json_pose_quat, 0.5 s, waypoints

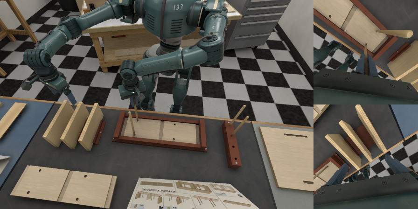R 567 -331 245, -1 -2 -100, -20 -98 2, 110. L 465 -33 193, -1 0 -100, 61 -79 -1, 9. Base. Camera 876 208 803, -57 -18 -80, -31 95 1
{"right": {"position": [0.567, -0.331, 0.245], "rotation": [0.010, 0.995, -0.099, -0.002], "gripper": 0.110}, "left": {"position": [0.465, -0.033, 0.193], "rotation": [0.003, -0.947, -0.320, 0.003], "gripper": 0.009}, "base": [0.000, 0.000, 0.000]}

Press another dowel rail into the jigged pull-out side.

{"left": {"position": [0.466, -0.033, 0.185], "rotation": [0.000, -0.947, -0.320, 0.000], "gripper": 0.000}}
